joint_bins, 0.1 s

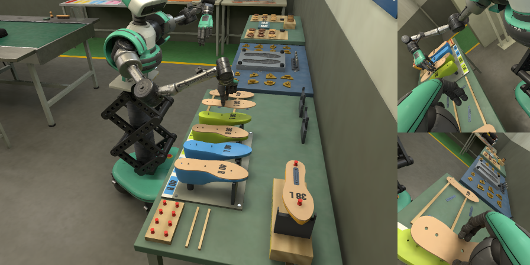R joints 66 47 -30 72 96 -105 -69, 532 -308 193, -1 3 -100, 1 100 3, 36, tips 13 22 124, 23 71 125, 7 75 126, -10 43 56, -22 42 51. L joints 93 70 -57 125 124 -80 -28, 344 143 302, 1 -1 -100, -3 100 -1, 58, tips 15 -10 124, 24 -83 125, 6 -83 126, -10 -40 66, -21 -39 59. Torso joints 233. Base. Camera 698 -1441 802, -20 80 -56, 97 22 -3

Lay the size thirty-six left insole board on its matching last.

127 128 128 129 128 128 128 58 128 128 128 128 128 128 128 128 128 128 128 128 128 128 128 128 128 128 128 128 128 128 153 128 128 128 128 128 128 128 128 128 128 128 128 128 128 128 128 128 128 128
